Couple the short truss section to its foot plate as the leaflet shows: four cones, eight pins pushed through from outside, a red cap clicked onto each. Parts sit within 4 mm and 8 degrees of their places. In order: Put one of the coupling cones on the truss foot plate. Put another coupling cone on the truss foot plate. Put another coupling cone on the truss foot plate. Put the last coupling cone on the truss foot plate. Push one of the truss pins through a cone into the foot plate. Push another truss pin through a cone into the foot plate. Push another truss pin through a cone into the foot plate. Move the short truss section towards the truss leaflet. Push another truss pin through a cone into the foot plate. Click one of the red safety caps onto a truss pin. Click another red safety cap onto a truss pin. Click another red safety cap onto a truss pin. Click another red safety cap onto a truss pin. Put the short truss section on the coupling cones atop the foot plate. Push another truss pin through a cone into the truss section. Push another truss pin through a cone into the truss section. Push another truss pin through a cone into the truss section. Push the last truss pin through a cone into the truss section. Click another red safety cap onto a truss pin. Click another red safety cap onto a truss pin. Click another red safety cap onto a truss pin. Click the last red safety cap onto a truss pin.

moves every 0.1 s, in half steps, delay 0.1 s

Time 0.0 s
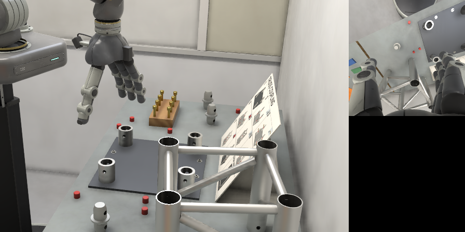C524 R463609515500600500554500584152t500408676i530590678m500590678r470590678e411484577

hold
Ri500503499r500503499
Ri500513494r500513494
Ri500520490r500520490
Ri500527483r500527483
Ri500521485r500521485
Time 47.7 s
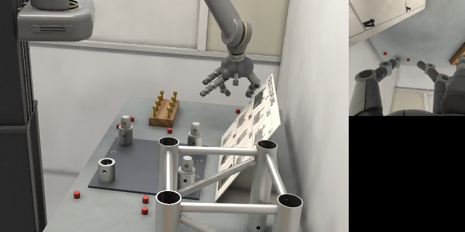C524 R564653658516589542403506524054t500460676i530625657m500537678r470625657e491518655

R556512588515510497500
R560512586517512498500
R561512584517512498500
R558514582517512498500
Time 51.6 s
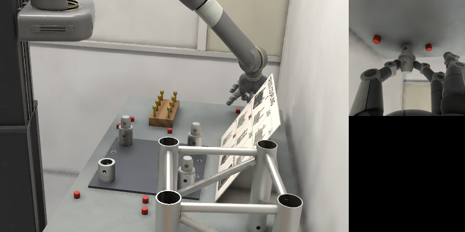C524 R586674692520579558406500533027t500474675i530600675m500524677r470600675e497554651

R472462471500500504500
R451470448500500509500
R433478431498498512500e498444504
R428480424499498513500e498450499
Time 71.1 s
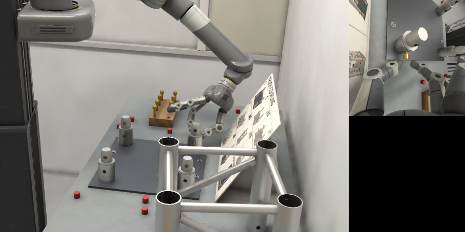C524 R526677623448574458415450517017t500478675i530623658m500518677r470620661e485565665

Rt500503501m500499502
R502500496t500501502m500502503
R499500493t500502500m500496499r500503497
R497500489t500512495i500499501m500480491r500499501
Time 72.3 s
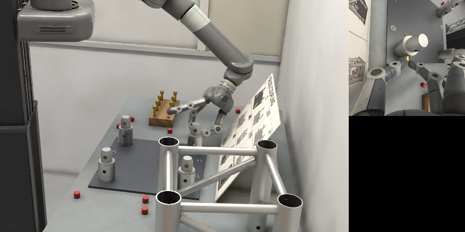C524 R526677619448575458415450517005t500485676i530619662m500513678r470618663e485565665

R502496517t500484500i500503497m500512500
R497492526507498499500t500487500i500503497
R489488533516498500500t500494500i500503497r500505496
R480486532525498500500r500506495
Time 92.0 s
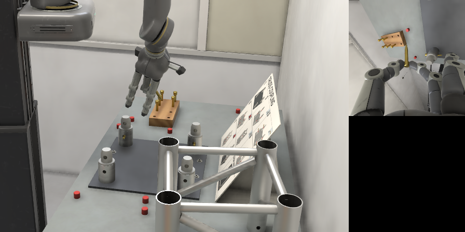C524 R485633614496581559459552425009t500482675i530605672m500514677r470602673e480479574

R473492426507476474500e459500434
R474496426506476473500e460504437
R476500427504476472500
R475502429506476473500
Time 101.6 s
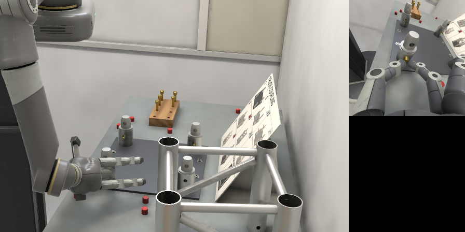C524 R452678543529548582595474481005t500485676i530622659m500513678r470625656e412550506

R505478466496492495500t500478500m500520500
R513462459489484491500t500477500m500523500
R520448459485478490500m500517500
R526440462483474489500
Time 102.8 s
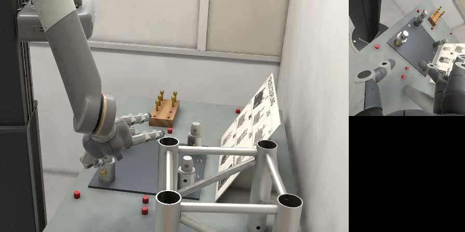C524 R465644518504572570580456541060t500457676i530622659m500541678r470625656e424515511

R544440458481472489500
R549442452479472488500
R553444449478472490500
R556446448478474490500
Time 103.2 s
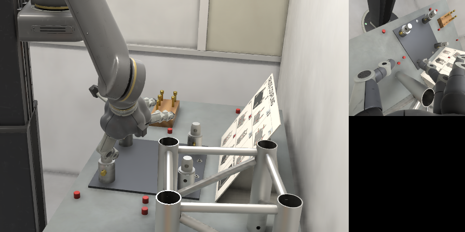C524 R475631508497582557565458564060t500457676i530622659m500541678r470625656e430503516

R559448450478474490500
R563452452478472490500
R569464453478472490500
R575474455478474490500
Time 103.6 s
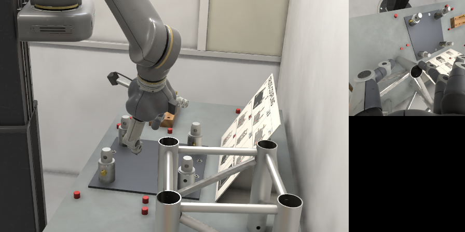C524 R489620496493591542546466582060t500457676i530622659m500541678r470625656e437496521

R579482459478474490500
R581486460475474491500
R581488460475474491500
R583488461476474489500
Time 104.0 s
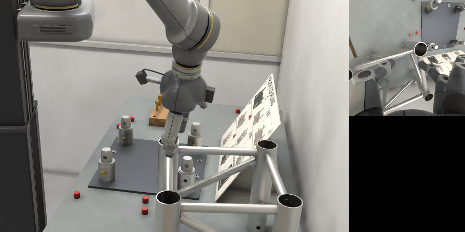C524 R506616487493597524526478594060t500457676i530622659m500541678r470625656e446497524

R581488460476474489500
R579488461476474489500
R568496467478478490500
R556508474482484492500
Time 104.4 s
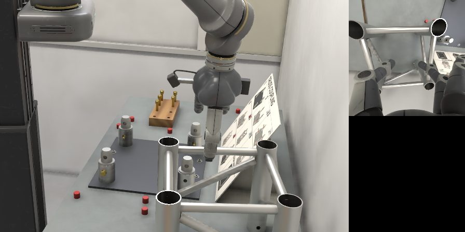C524 R524614478497600507505493600060t500457676i530622659m500541678r470625656e455500527

R531518485489490496500
R509524496
R498516499
hold
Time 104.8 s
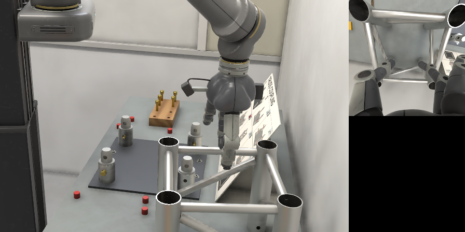C524 R530617475499600500499500600060t500457676i530622659m500541678r470625656e460503527

hold
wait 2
Rt500496501m500504501
Rt500476502i500502498m500524501r500498501
Rt500450496i500499500m500543497r500496503
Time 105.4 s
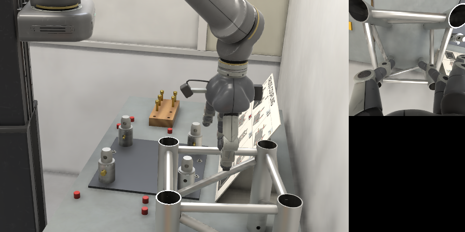C524 R530618475500600500499500600061t500457676i530622659m500541678r470625656e459503527

Rt500435484i500502497m500558488r500495503
Rt500444478i500498499m500547485r500496502
Ri500500498m500537483
Ri500500498
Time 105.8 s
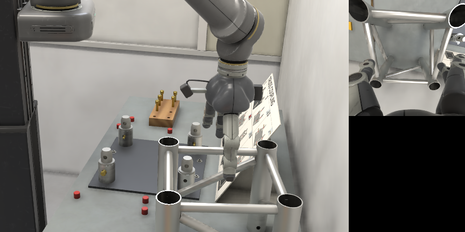C524 R530618475500600500499500600152t500405672i530619662m500592674r470620660e459503527

Ri500501498m500510494
Rt500497497
Rt500528518i500491505m500491505r500491505
Rt500521515i500487508m500487508r500487508
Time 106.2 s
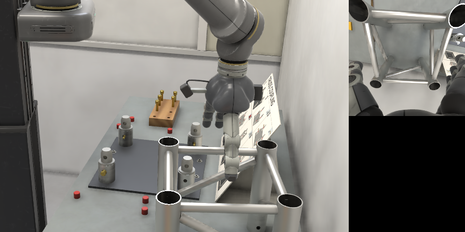C524 R530618475500600500499500600152t500382658i530619660m500618660r470619660e459503527

Rt500511509i500488508m500488508r500488508
R500500500t500508506i500490507m500489508r500489508
Rt500508505i500488508m500488508r500488508
Rt500511505i500488508m500488508r500487508
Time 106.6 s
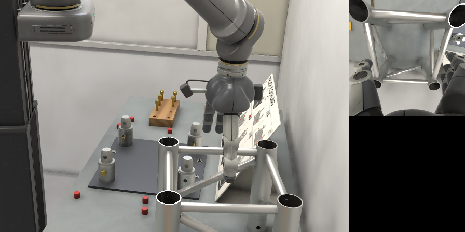C524 R530618475500600500499500600152t500399671i530606668m500606668r470606668e459504527

Rt500505503i500488507m500488506r500488506
Rt500500501i500490504m500494503r500490504
Rt500499500i500495502m500495502r500497502
Rt500504500i500496501m500496501r500497501
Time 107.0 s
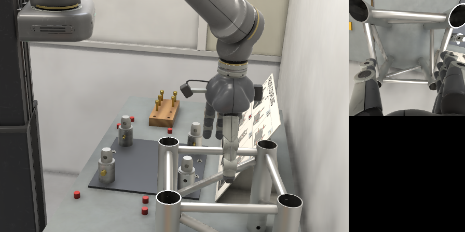C524 R530618475500600500499500600152t500406676i530591677m500591677r470590677e459504527

Rt500504501i500497501m500496501r500497501
Rt500501500i500499500m500498500r500498500
Rt500502502i500498501m500498501r500498501
Rt500501500i500501500m500501500r500501500
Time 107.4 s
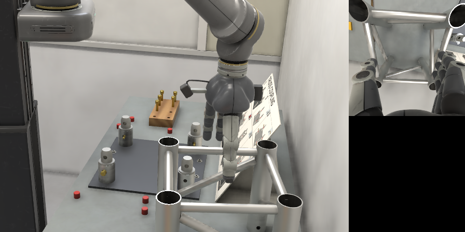C524 R530618475500600500499500600152t500409676i530587678m500587678r470587678e459504527

hold
R500502500
R500504500
R500504500
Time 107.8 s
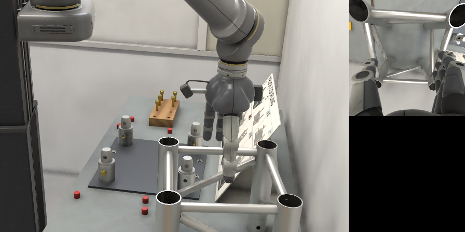C524 R530618475500600500499500600152t500411676i530588678m500588678r470588679e459504527

R500504500
R499506502i500499500
R499508502
R500508500
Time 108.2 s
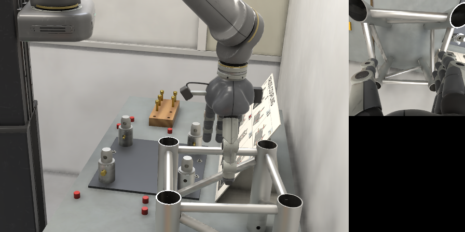C524 R530619475500600500499500600152t500410676i530587678m500588678r470588679e460504527

R500508500
R500510500
R500516500
R500520500
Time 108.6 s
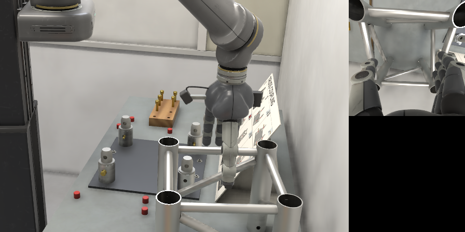C524 R530622475500600500499500600152t500410676i530587678m500588678r470588679e460505526

R500526500
R500532500
R500538500
R500544500
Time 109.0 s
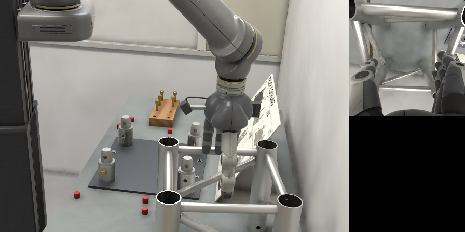C524 R530628475499600500499500600152t500410676i530587678m500588678r470588679e461509525

R499546502
R500544500
R500540500t500493498i500507498m500506498r500507498
R500532500
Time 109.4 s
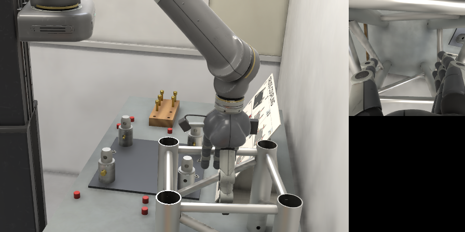C524 R530638475499600500499500600152t500410676i530587678m500588678r470588679e463515524

R499522502t500493497i500507497m500507497r500507497
R499512502t500488492i500512492m500512492r500511492
R499508502t500480486i500517489m500517489r500518487
Rt500478482i500523485m500522485r500522485
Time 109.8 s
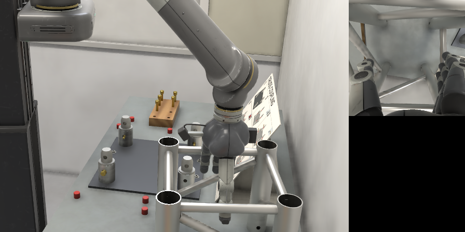C524 R530642475499600500499500600152t500399671i530599673m500599673r470599673e464518523

Rt500485487
Rt500486488i500512492m500512492r500512492
R501490498t500483486i500511492m500512492r500512492
R501488498501500498500t500480483i500511491m500512491r500512491
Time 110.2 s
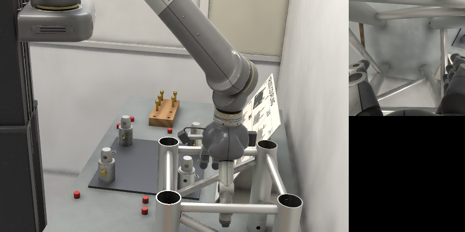C524 R530644475499600501499499600152t500394666i530612665m500611665r470612665e464519523

R501486498503500499500t500478481i500512490m500513490r500512490
R501484498504500500500t500476479i500513490m500513490r500512490
R500486500505500498500t500475478i500514489m500514489r500513489
R499488502505500498500t500477478i500513489m500513489r500513489
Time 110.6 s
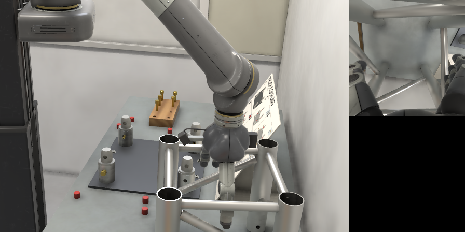C524 R530644475499600503499497600152t500387660i530616663m500616663r470615663e464521523

R499488502507500499500t500479480r500513489
R500488500507500499500t500484483
R498488499506500501500t500487486r500511491
Rt500489488
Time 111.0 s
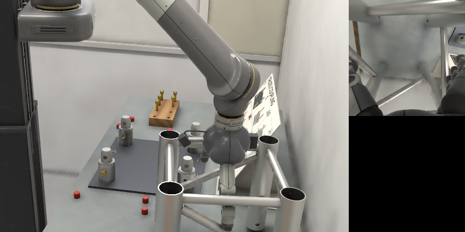C524 R530644475500600509499491600152t500376651i530619659m500620659r470619660e463524521

Rt500489490
Rt500490490m500507493r500508492
Rt500492491i500507493
Rt500494493r500507493
